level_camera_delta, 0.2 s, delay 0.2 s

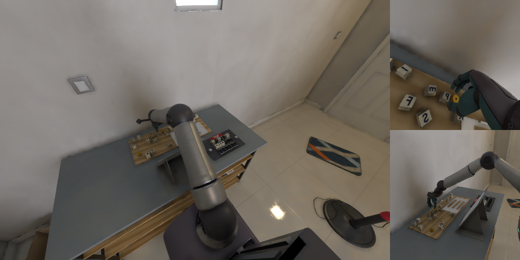R -291 692 718, 0 100 0, -33 0 94, 29, tips 15 25 125, 24 69 125, 6 69 126, -10 40 66, -21 39 59. Base. Head -31 44. Camera 1518, 0 70 71, 100 0 0

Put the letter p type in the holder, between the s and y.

R497536503500497501501t500500500i500501500m500501500r500500500l500500500 B500500500
